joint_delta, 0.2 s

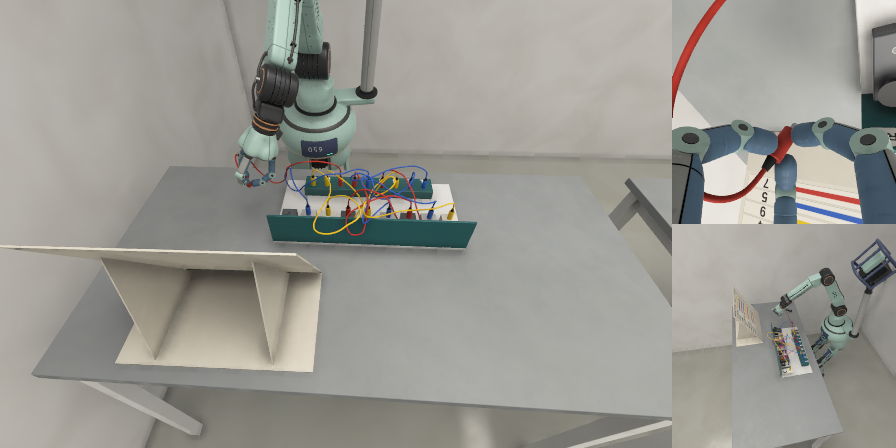R joints 12 17 103 -33 42 -20, 483 -204 160, 14 -44 -89, 86 51 -12, 14, tips 0 -14 132, 14 7 140, -12 8 132. Torso joints 255. Base. Camera 1130 -36 688, -67 6 -74, 11 99 -2

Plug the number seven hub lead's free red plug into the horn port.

R472510513492497425486t500505497i499499500m505494495 B500500500
